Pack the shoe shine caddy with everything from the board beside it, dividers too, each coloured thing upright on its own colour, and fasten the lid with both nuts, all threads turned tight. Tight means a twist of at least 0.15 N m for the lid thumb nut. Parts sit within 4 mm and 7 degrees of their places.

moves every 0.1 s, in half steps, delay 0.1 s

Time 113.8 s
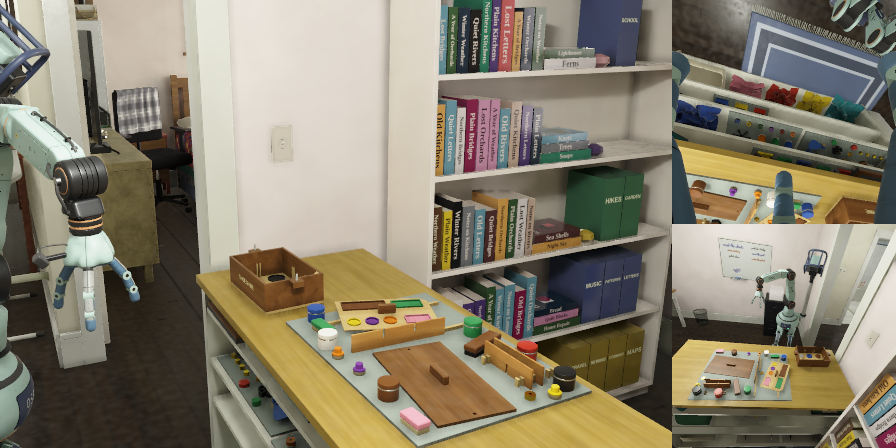C516 R381627557500600500478500597142t500418647i571541647m429541647e319546614

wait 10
R500496500
R500484500e500484500
R500468500e499468498
R503456501e497458499
R503448501e497458499
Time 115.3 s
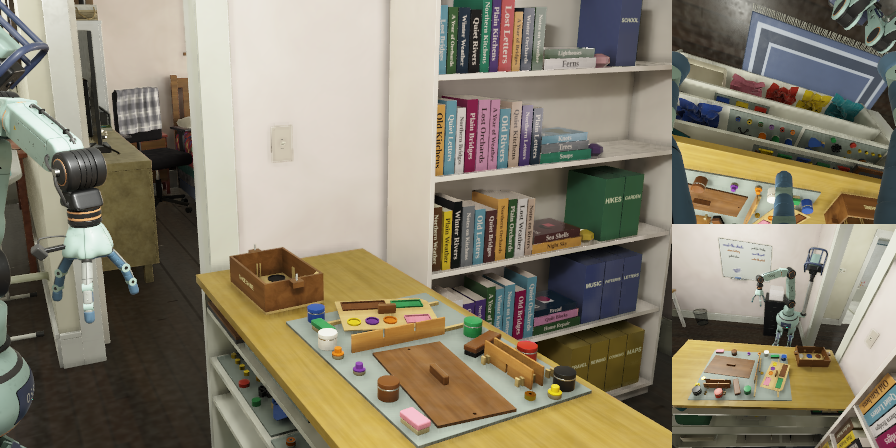C516 R381620557500600500478500597142t500418647i571541647m429541647e318541614

R500448500e497458499
R500456500e497458499
R500462500e499458498
R502462499e499456498
R502460499e499454498
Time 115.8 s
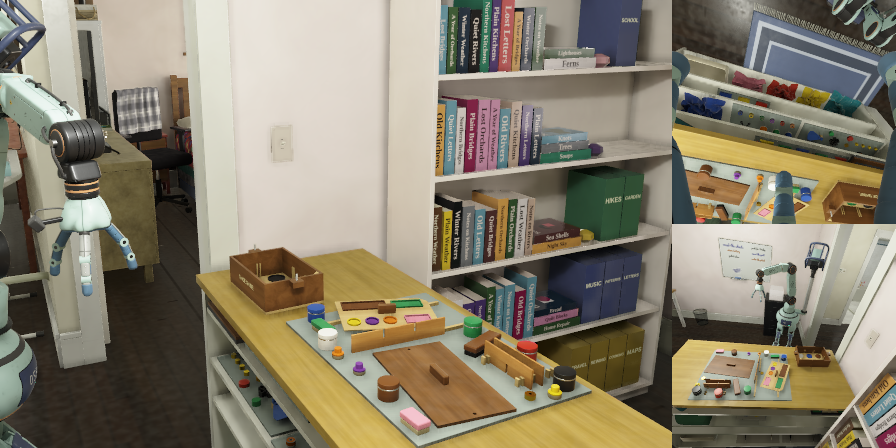C516 R382606557500600500478500597142t500418647i571541647m429541647e318529614

R502458499e499452498
R500460500e499452498
R500466500e498452496
R498478501e500454496
R498494501e501474497
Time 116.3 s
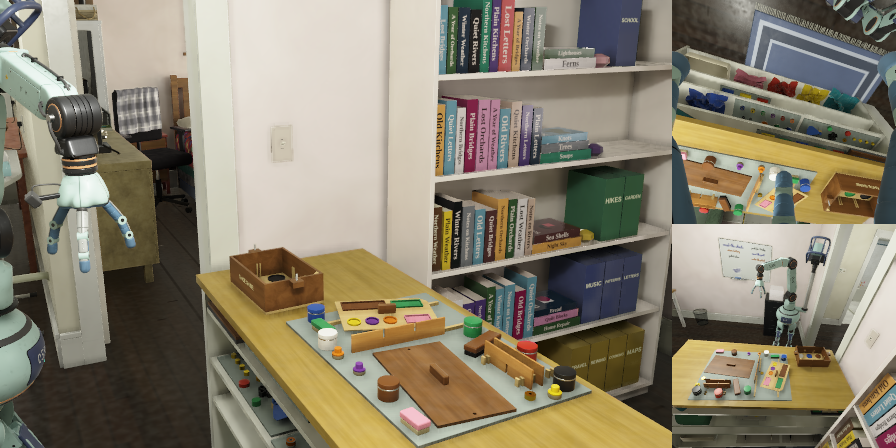C516 R382598557501600500478500597142t500418647i571541647m429541647e318516613

hold
hold
R495496498
hold
hold
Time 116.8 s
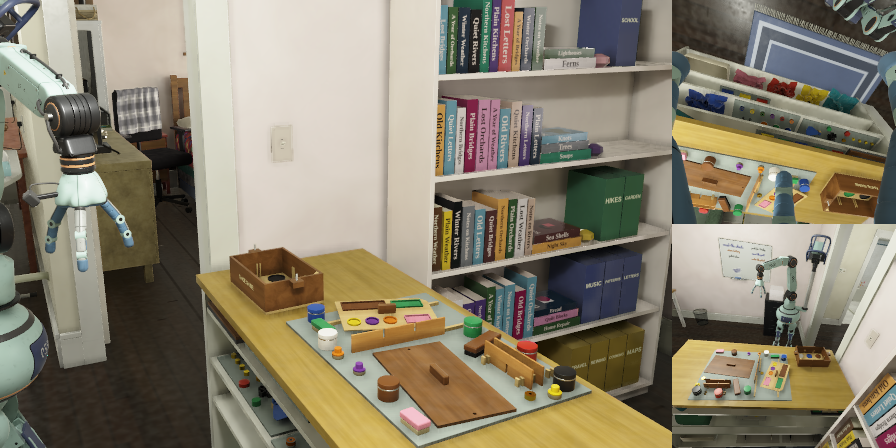C516 R381598557500600500478500597142t500418647i571541647m429541647e318516613

B500499501
B499498503
B499496505
B499494507
B498492510
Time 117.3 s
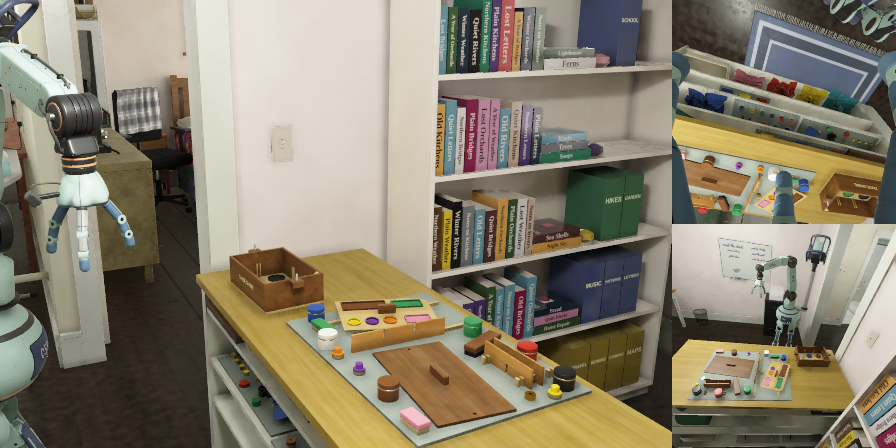C516 R382598556500600500476500597142t500418647i571541647m429541647e318516611

B497490512
B497488514
B497487516
B497486518
B496484520
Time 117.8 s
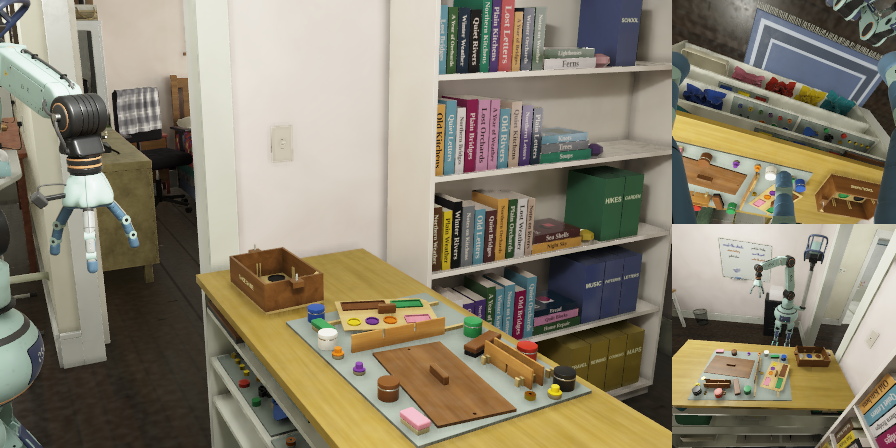C516 R386598554500600500471500596142t500418647i571541647m429541647e319516606

B496482522
B495480524
B495479526
B495478527
B494476530
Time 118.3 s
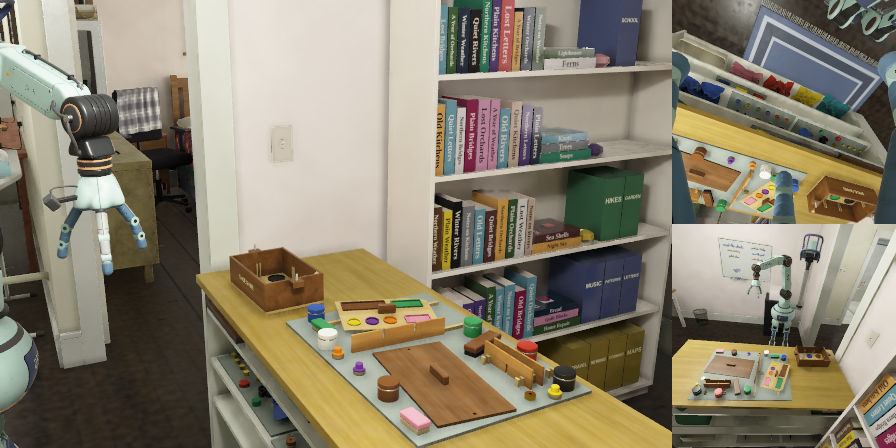C516 R392598551500600500462500593142t500418647i571541647m429541647e320516596

B494474531
B494473533
B494472534
B493470537
B493470537
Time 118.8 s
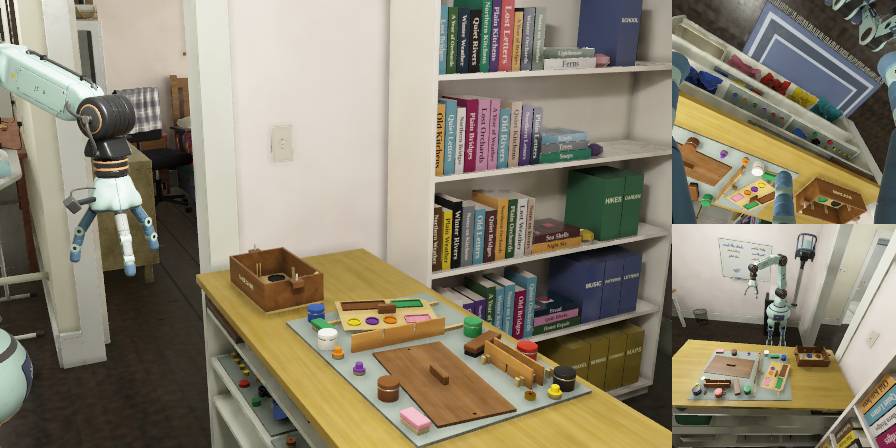C516 R400598548500600500451501587142t500418647i571541647m429541647e324515583

B493469538
B492467540
B492466542
B492465543
B492463545
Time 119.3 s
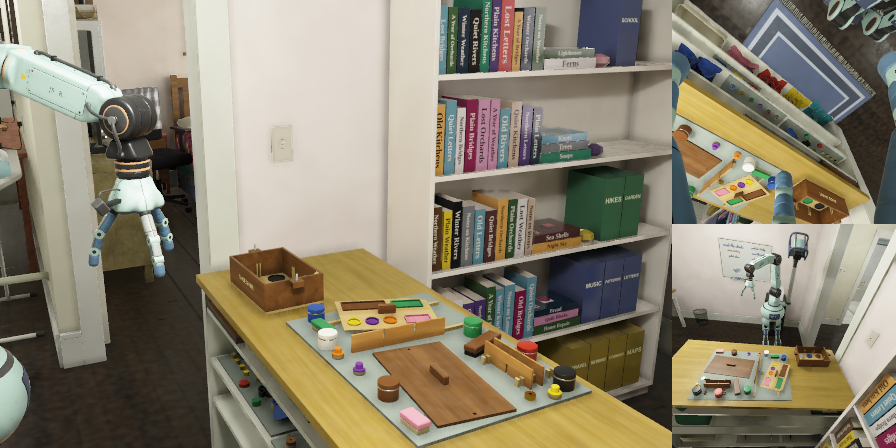C516 R411598545500600500438500578142t500418647i571541647m429541647e330516568

B492463545
B492463546
B492461547
B492460548
B491460549
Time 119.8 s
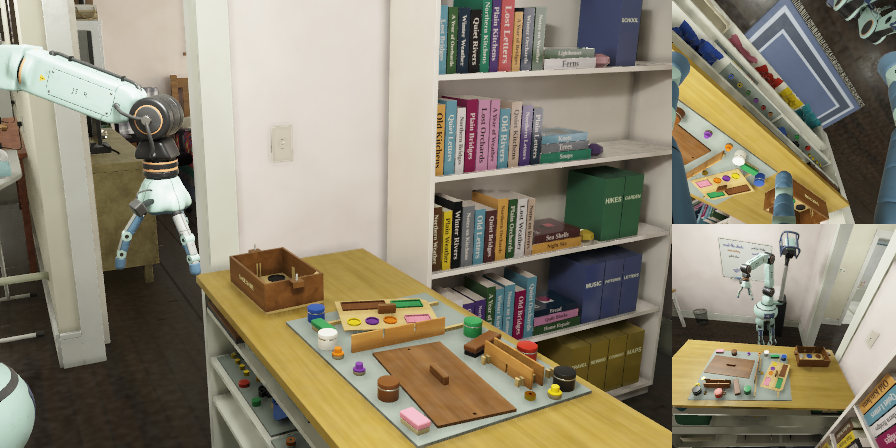C516 R424598544501600500425501566142t500418647i571541647m429541647e340515553

B491460550
B491460549
B491460549
B491459549
B491459550
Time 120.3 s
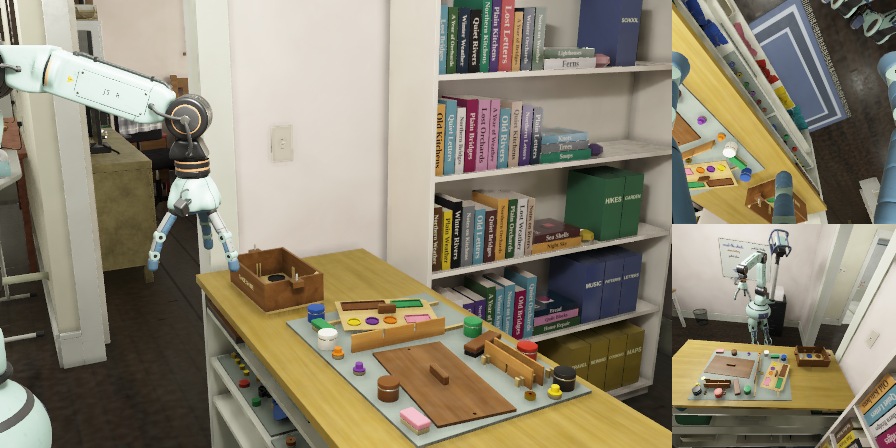C516 R439598546501600500413501549142t500418647i571541647m429541647e353516539

B491458551
B492459550
B492459550
B491459551
B491459550
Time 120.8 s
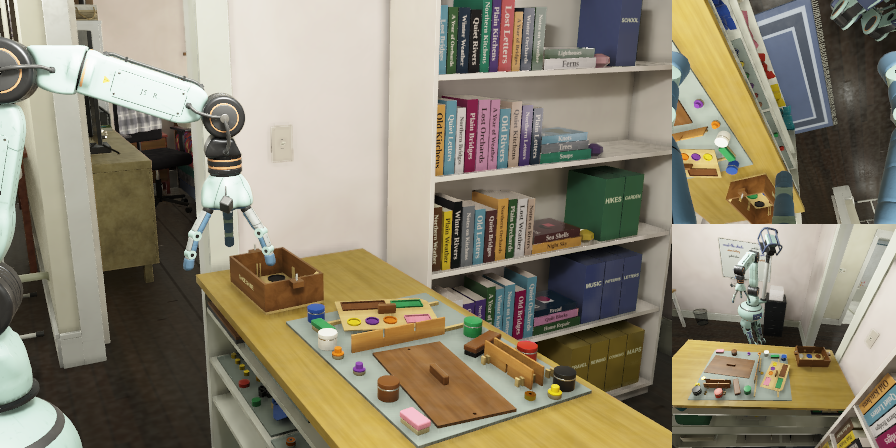C516 R452598551500600500405500532142t500418647i571541647m429541647e370515527

B491460549
B491460549
B491460549
B492460549
B492461548
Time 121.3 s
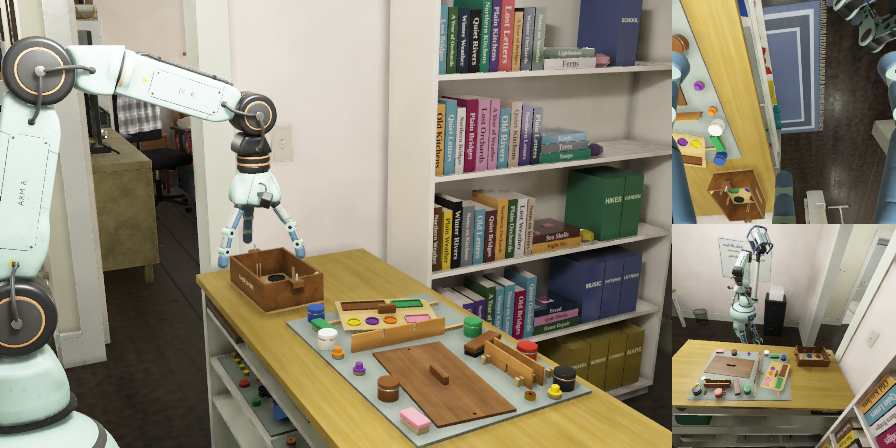C516 R463598557500600500401500515142t500418647i571541647m429541647e387515519

B492461547
B491462546
B491463545
B492464544
B493464544
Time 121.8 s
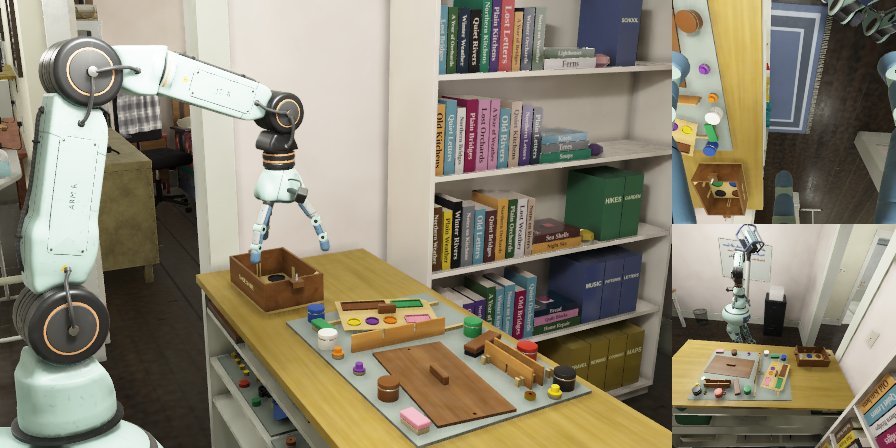C516 R472598565500600500400500498142t500418647i571541647m429541647e405516514

B493467541
B493468539
B492468539
B493469538
B493471536
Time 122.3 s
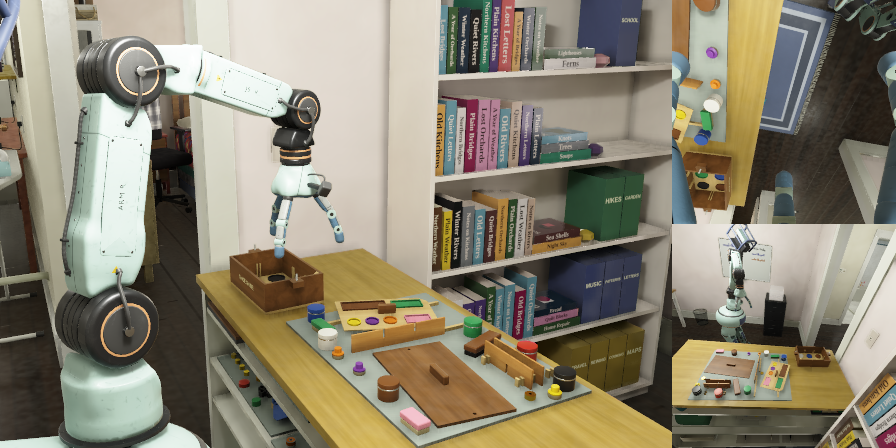C516 R480598573500600500401500483142t500418647i571541647m429541647e420516513

B494472534
B494473533
B494475531
B494476529
B495478527
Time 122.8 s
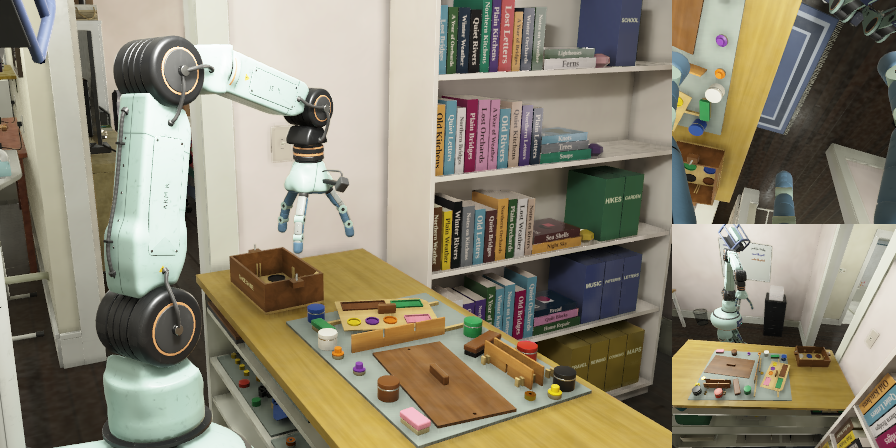C516 R485598580500600500404500471142t500418647i571541647m429541647e433516513

B495479526
B495481524
B496482522
B496484519
B496486517
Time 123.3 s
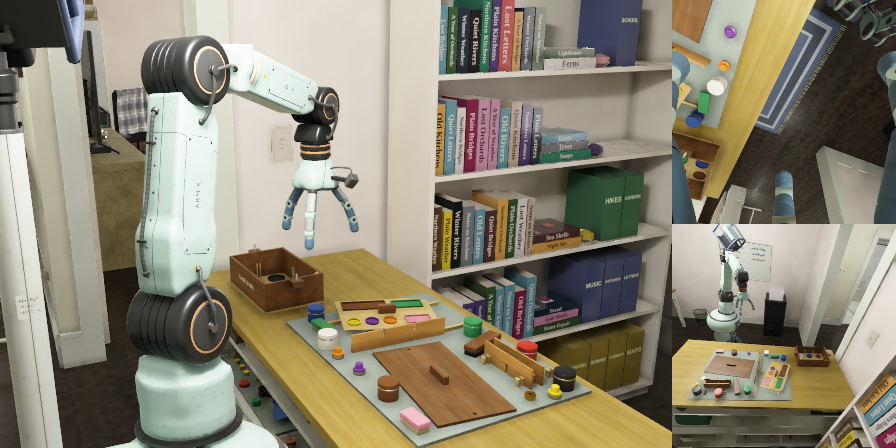C516 R488598586500600500407500463142t500418647i571541647m429541647e442516515

B497487516
B497489514
B498491512
B498492509
B498494507
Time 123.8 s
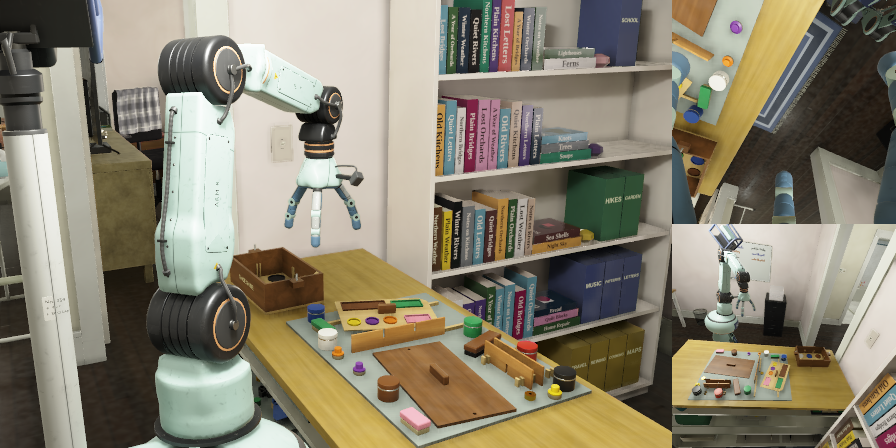C516 R489598589500600500409500458142t500418647i571541647m429541647e447516516

B499496505
hold
hold
hold
hold
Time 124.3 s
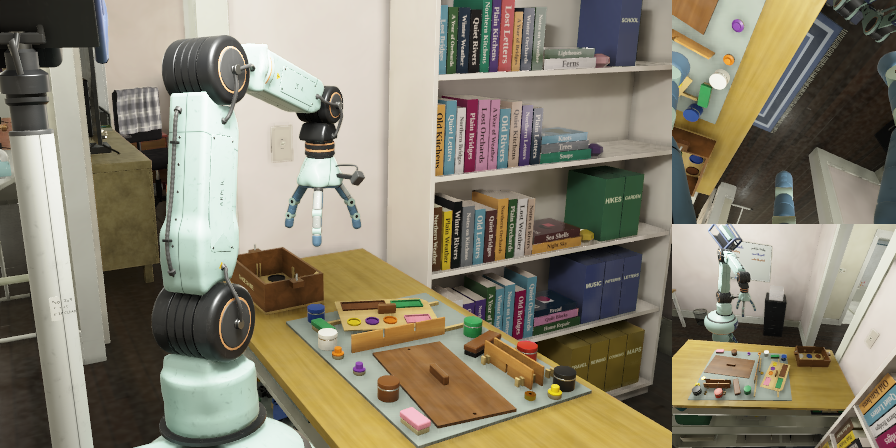C516 R489598590500600500410500457142t500418647i571541647m429541647e448515516

hold
hold
hold
R525514507503500497500t500509500i492495500m508495500
R552530514503500492500t500512500i490494500m510494500
R571540521506500489500t500511500i490495500m510495500
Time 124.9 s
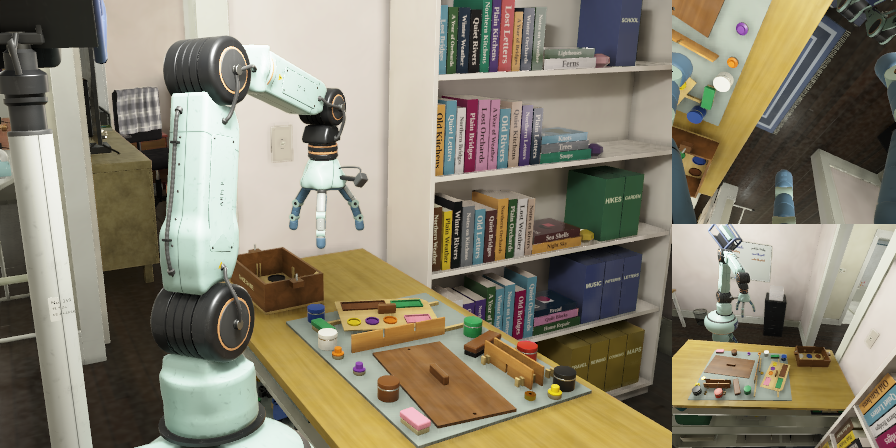C516 R495601591503600502410503457132t500426647i564537647m436537647e450516519

R581546525507500486500t500508499i491495499m509495499
R587548523507498486500t500506500i491495500m509495500
R589550524507498486500t500505500i491494500m509494500
R590552526508500483500t500506500i490494500m510494500
R588550525508500483500t500507500i490494500m510494500
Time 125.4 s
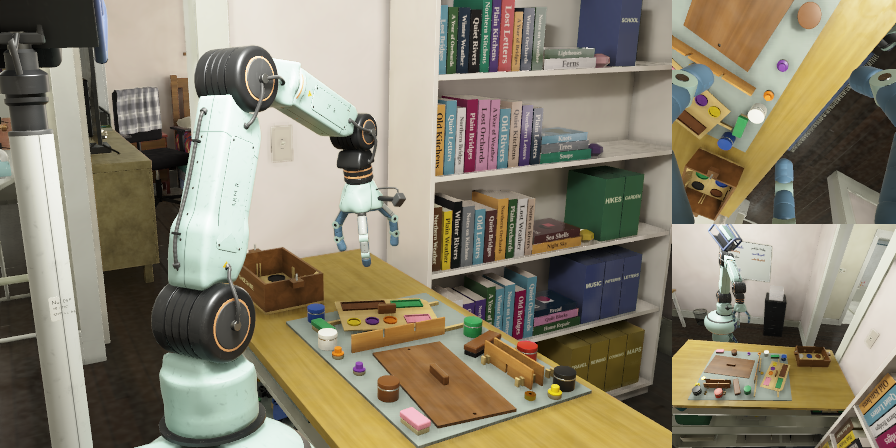C516 R521616599516598508411518458101t500437647i549528647m451528647e460521530

R588550525508500483500t500508500i490495500m510495500
R590552526509500485500t500508500i490494500m510494500
R590552526509500485500t500508500i491495500m509495500
R590552526508500483500t500508500i496497500m504497500
R588550525508498483500t500509500i496498500m504498500
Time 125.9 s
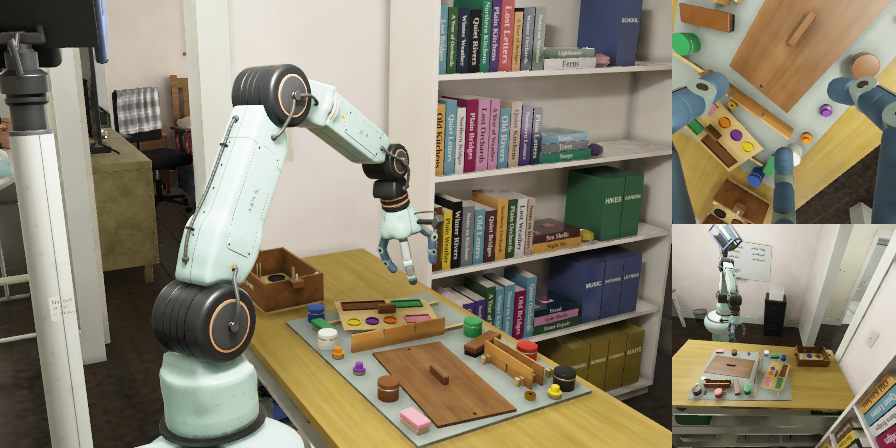C516 R543628605528595514414531459076t500448647i538522647m462522647e473529540

R588550526508498483500t500510500
R588550526508500483500t500508499i487493497m513493497
R588550526509500485500t500504500i499500500m501500500
R590552526509500485500t500502500
R590550526508500483500
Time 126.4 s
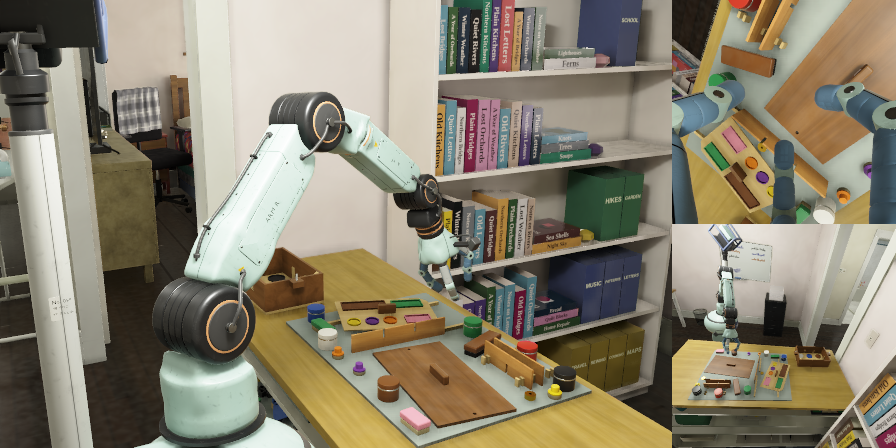C516 R570643613541589520420546461064t500459647i534520647m466520647e488542549

R590550526508498483500
R590550526508498483500
R590552526508500483500
R588552526509500485500
R588550526509500485500
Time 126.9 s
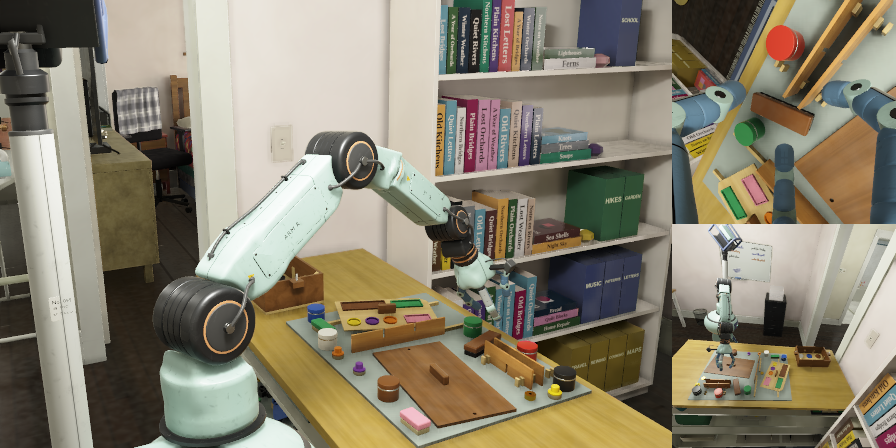C516 R594656620552581526427558464066t500459647i535521647m465521647e502561555

R590552526508500483500
R586552525508500483500
R578550522507500486500
R552548514507500490500
R526546508504498494500
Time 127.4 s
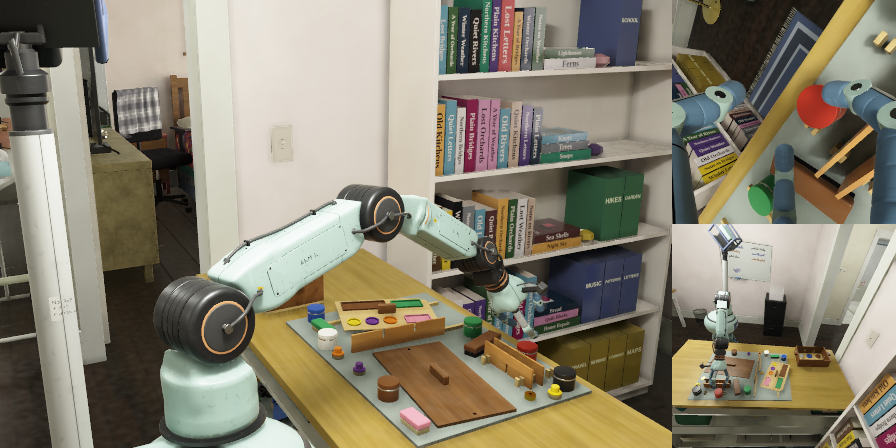C516 R613670625560574530434567467066t500459647i535521647m465521647e513586557

R509526505
hold
hold
R500500500
R500504500
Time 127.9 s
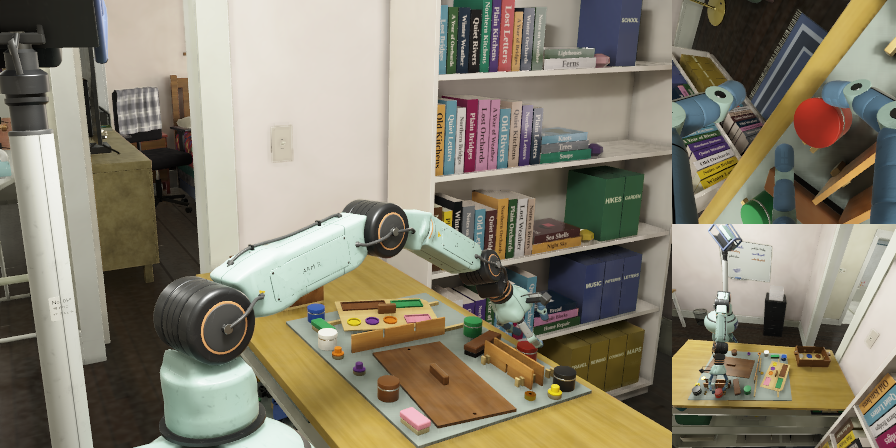C516 R614672625561573531435568467066t500459647i535521647m465521647e514590557

R498516501502502499500
R495528502
R496534502
R498532501
R500518500
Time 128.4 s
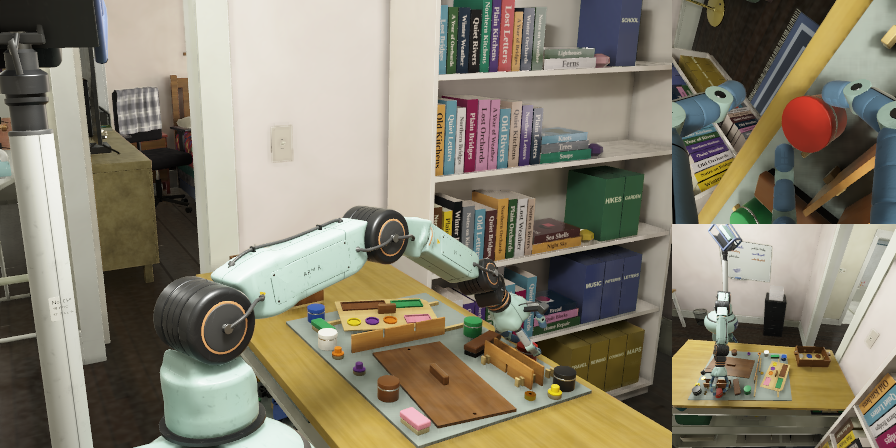C516 R613679625561573531435569468066t500459647i535521647m465521647e514594558

R500506500
hold
Rt500506500i495497500m505497500
Rt500512500i489493500m511493500
Rt500512500
Rt500502499i497498499m503498499
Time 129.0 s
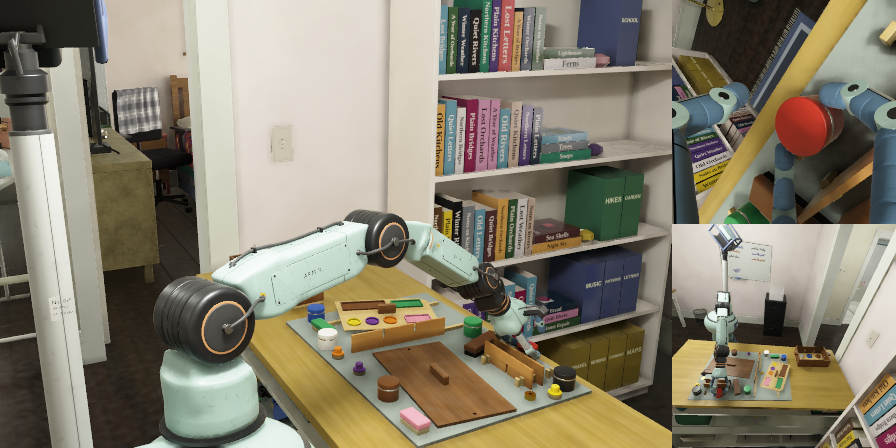C516 R613680625561573531435569468051t500469647i530517648m470516648e514595558

Rt500502498i492496496m508497496
Rt500505497i486493494m514494494
Rt500509497i484492494m516492494
hold
Rt500503499
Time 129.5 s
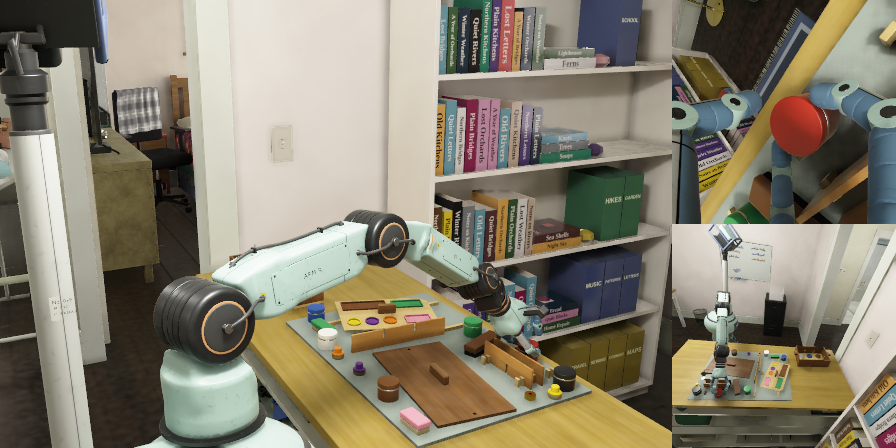C516 R613680625561573531435569468043t500475643i529512645m471513646e514595558

hold
hold
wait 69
R494470501
R485440505500502500500
R453434512500508500500
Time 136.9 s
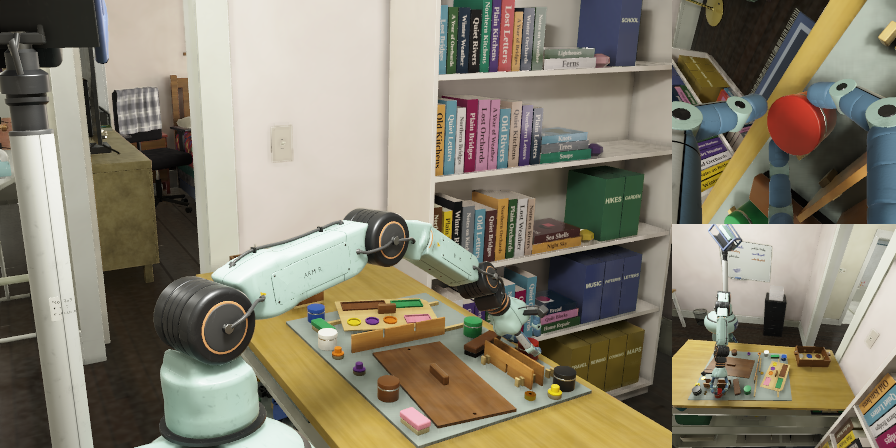C516 R613676626562573531435569468041t500477643i529511645m471511646e513589558

R421446520498514501500
R401462524498518501500
R396476527497520499500
R393482526497520499500
R390480527497520499500
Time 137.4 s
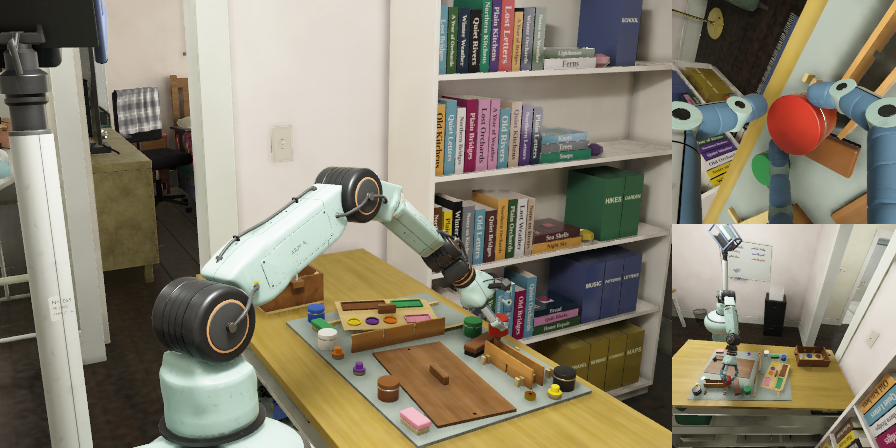C516 R590664631566572521431569477041t500477643i529511645m471511646e497571566

R391480526497520499500
R390482527497520499500
R391482526499520498500
R392482528499520498500
R390482527498520496500
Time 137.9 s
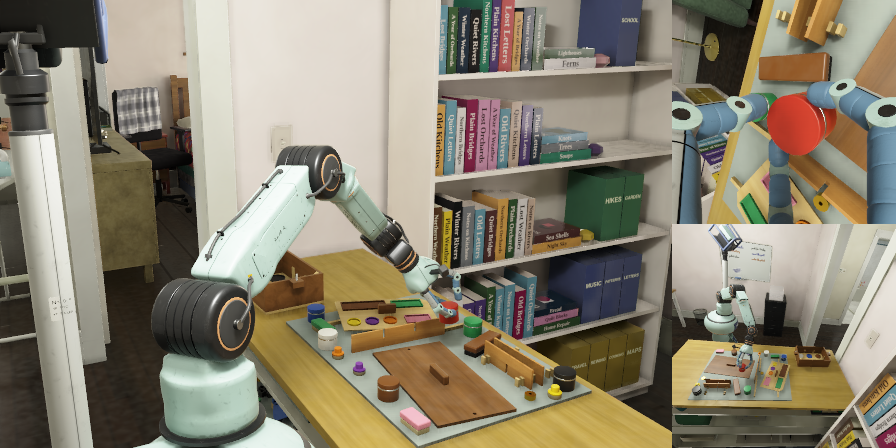C516 R561659638570571509429570490041t500477643i529511645m471511646e479565572

R391482526498520496500
R390482527500518496500
R392482528500518496500
R392482528499520494500
R396482527499518494500
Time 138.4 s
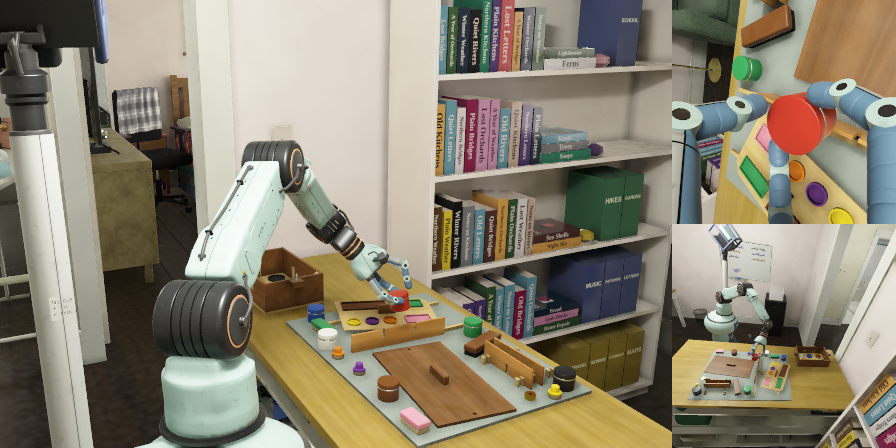C516 R528653646573568494432574503041t500477643i529511645m471511646e462566578

R398484526499516494500
R402482526501516493500
R421488520500514496500
R441490515500510496500
R470494507
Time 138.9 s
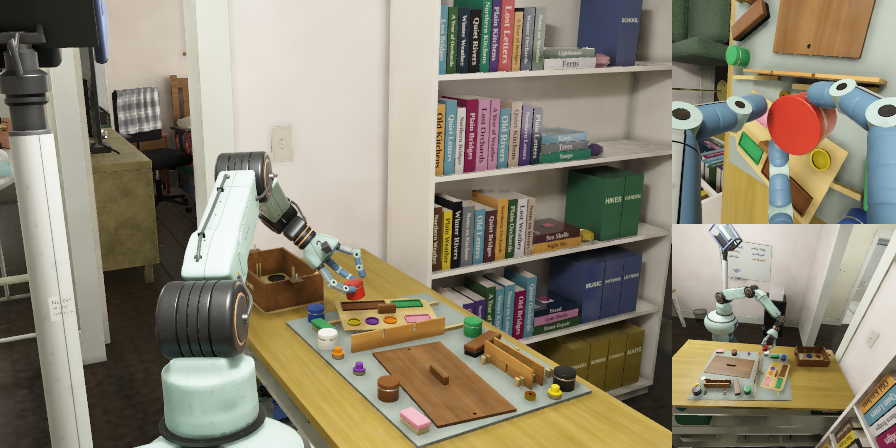C516 R505649652575564485437577512041t500477643i529511645m471511646e450573583

R492498501500502500500
hold
hold
hold
hold
B501500500
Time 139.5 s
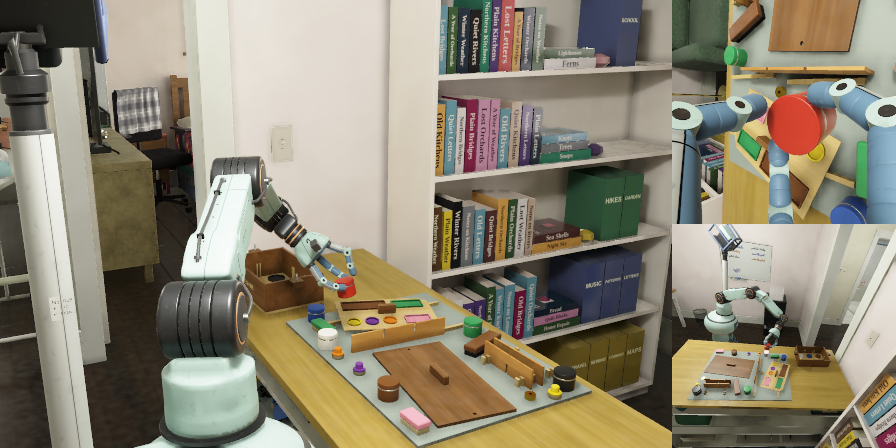C516 R504649652575564484437577513041t500477643i529511645m471511646e449573583

B503500500
B505500500
B507500500
B508500500
B508500500
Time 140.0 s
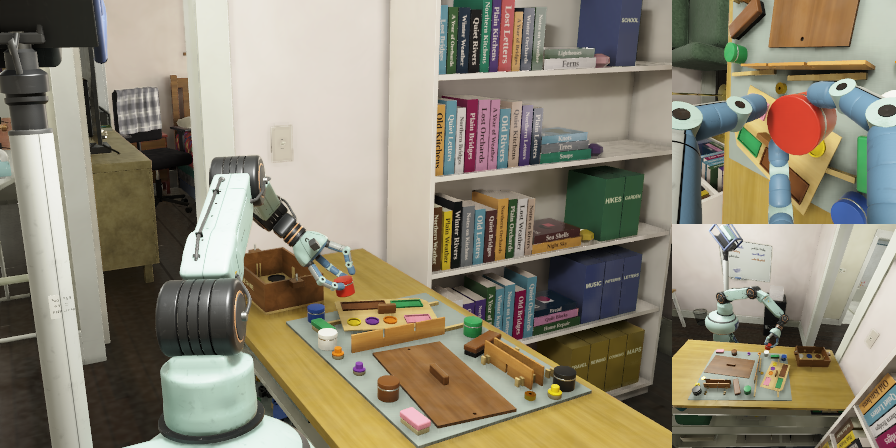C516 R503649654575564484437577513041t500477643i529511645m471511646e448573586

B509500500
B510499500
B510499500
B510500499
B510500499
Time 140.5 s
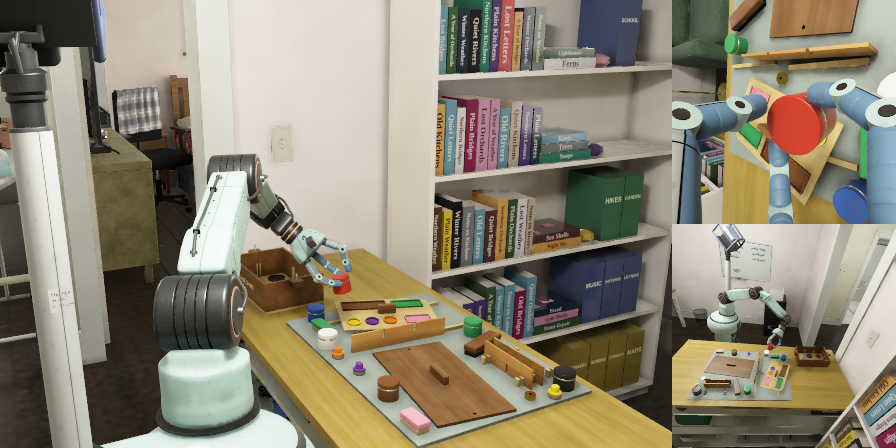C516 R501649659575564484437577513041t500477643i529511645m471511646e446573590

B509500500
B509500500
B508500500
B507499500
B505500500
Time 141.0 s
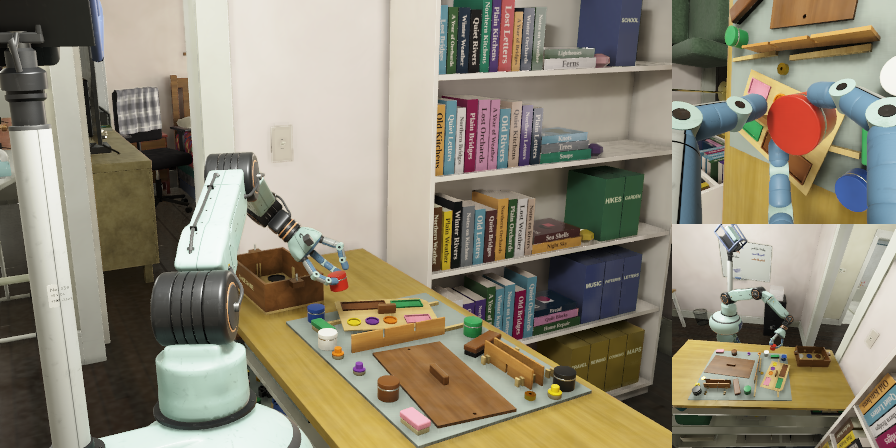C516 R499649664575564484437577513041t500477643i529511645m471511646e444573595

B504500500
hold
hold
B501500500
B503500500
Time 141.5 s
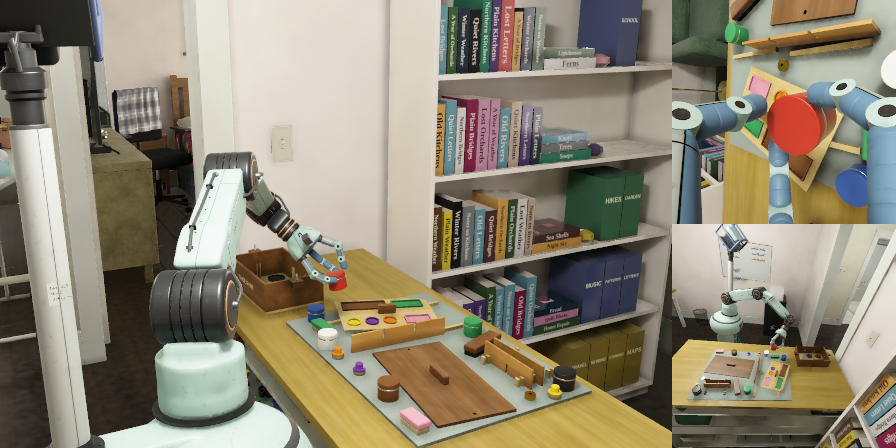C516 R499649664575564484437577513041t500477643i529511645m471511646e444573596

B504500500
B506500500
B507500500
B508500500
B509499500
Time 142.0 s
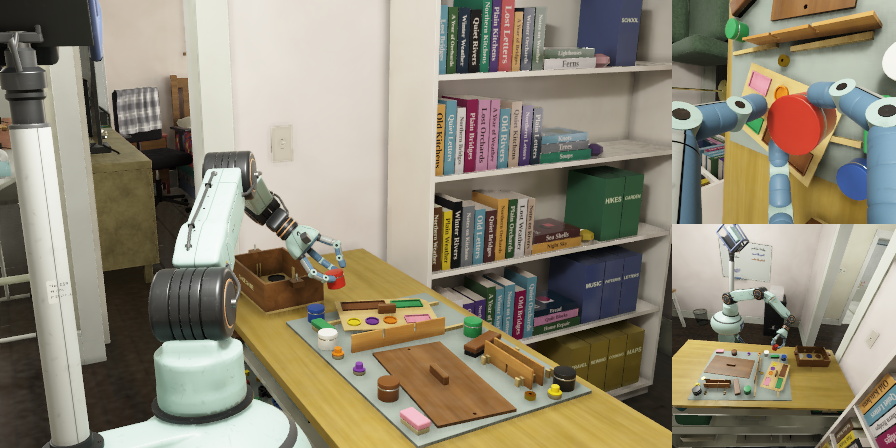C516 R497649667575564484437577513041t500477643i529511645m471511646e442573599

B510499500
B510500500
B510500499
B510500499
B510500500
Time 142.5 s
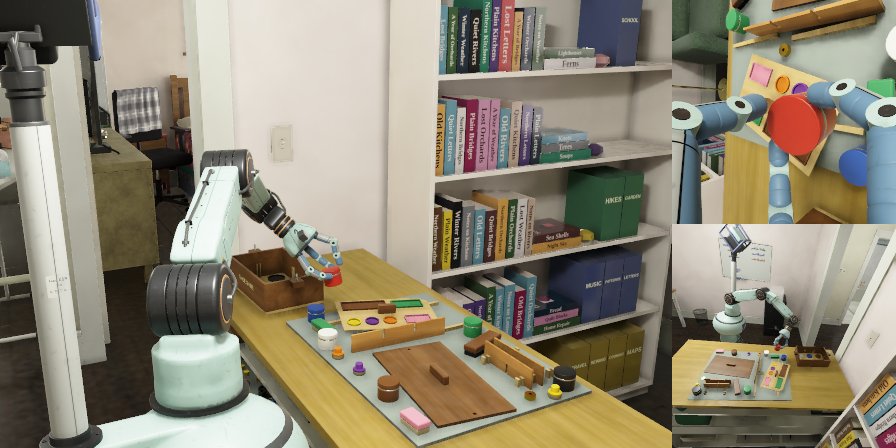C516 R495649672575564484438577513041t500477643i529511645m471511646e441573604

B509500500
B508499500
B507499500
B506500500
B505500500
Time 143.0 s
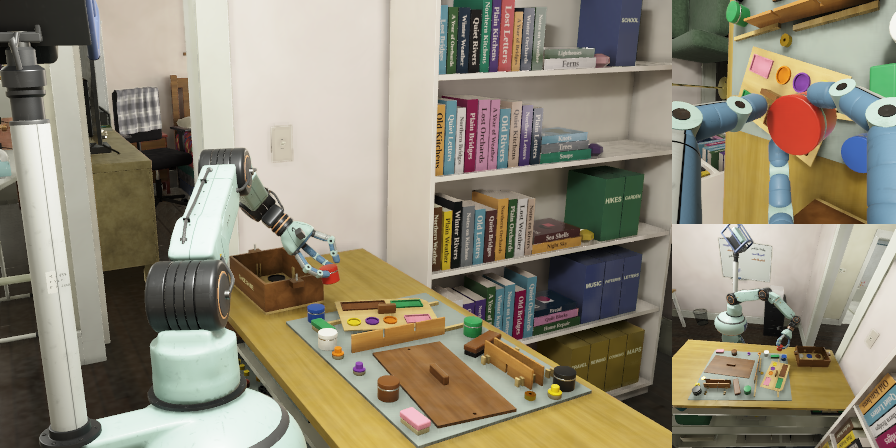C516 R494649677575564484437577513041t500477643i529511645m471511646e439573608

B503500500
hold
B501500500
B502500500
B503500500
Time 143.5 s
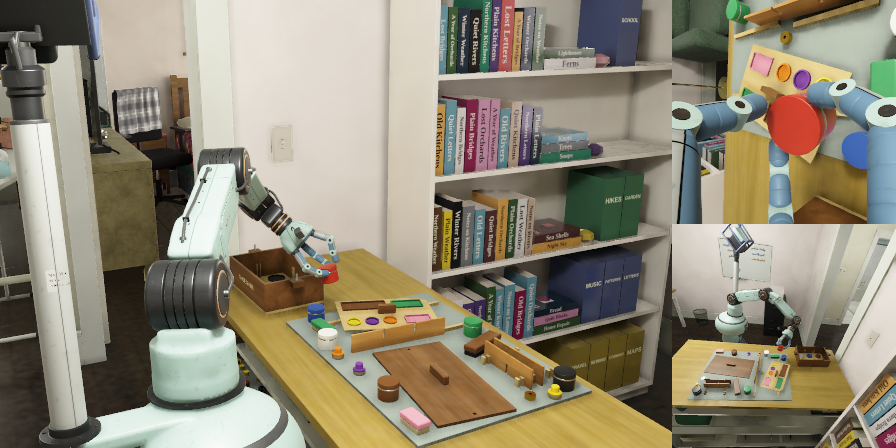C516 R493649677575564484437577513041t500477643i529511645m471511646e438573609

B505500500
B507500500
B508500500
B508500500
B509500500
